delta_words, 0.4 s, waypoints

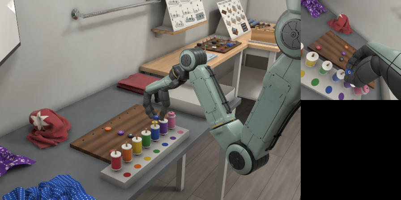R 29 565 1117, 0 100 0, -82 0 57, 16, tips 20 38 149, 31 72 150, 8 74 150, -13 52 67. Base. Camera 701, 0 41 91, 100 -1 0

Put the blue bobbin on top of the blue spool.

R left 6 down 4 near 10 tipaway 0 close 15t501511497i499495498m500496499r500500500 B500500500
